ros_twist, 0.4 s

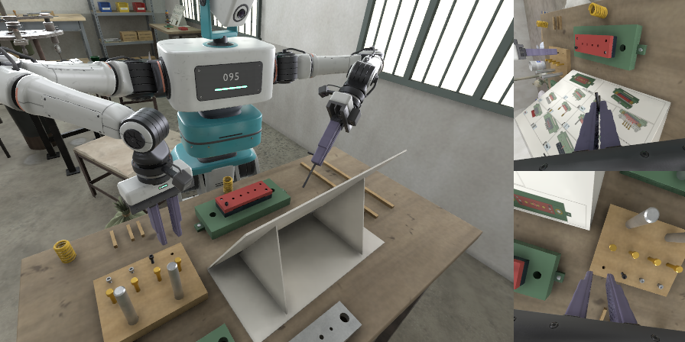R 419 -263 78, 0 1 -100, 29 -96 -1, 25. L 417 133 175, 30 -64 -71, -29 64 -71, 4. Base. Camera 854 -282 539, -72 39 -58, 45 89 4

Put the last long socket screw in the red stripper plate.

right_twist: {linear: {x: 0.035, y: -0.107, z: -0.015}, angular: {x: 0.00, y: -0.01, z: 1.22}}
right_gripper: {position: 0.025}
left_twist: {linear: {x: 0.000, y: 0.000, z: 0.000}, angular: {x: 0.00, y: 0.00, z: 0.00}}
left_gripper: {position: 0.000}
cmd_vel: {linear: {x: 0.000, y: 0.000}, angular: {z: 0.000}}
